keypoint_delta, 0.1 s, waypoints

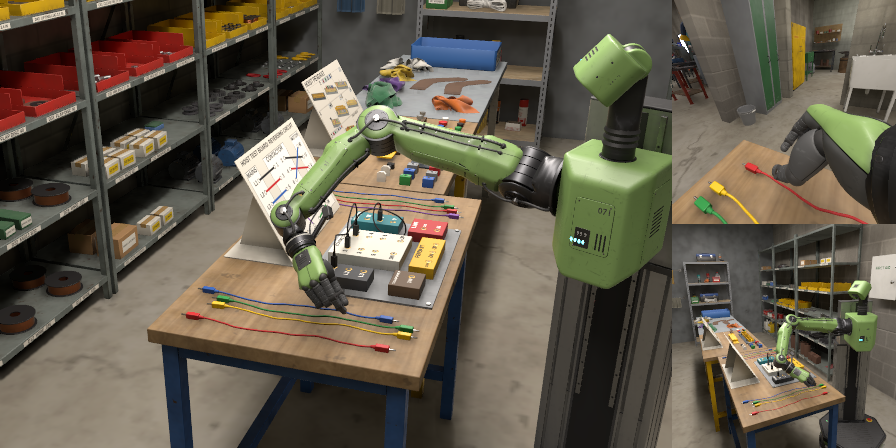R 23 783 1401, 61 78 -16, -12 -12 -99, 13, tips 15 27 124, 15 67 125, 6 43 74, -10 41 66. Base. Camera 1676, 0 40 92, 100 -1 0

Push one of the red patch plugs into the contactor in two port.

R500520500501501504499499496t500500500i500500500m500500500r500500500 B500500500
